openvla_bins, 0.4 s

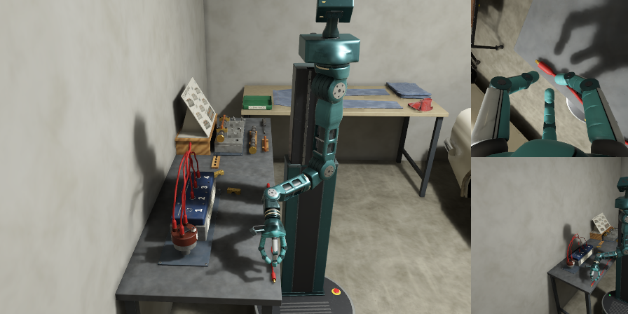R 144 392 1490, 2 100 0, -1 0 100, 29, tips 0 -29 153, 17 10 152, -17 10 152. Base. Camera 1069, -1 -90 -44

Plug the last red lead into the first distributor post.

129 156 132 124 128 128 51 128 128 128 128 128 128 128 128 128 128 128 128
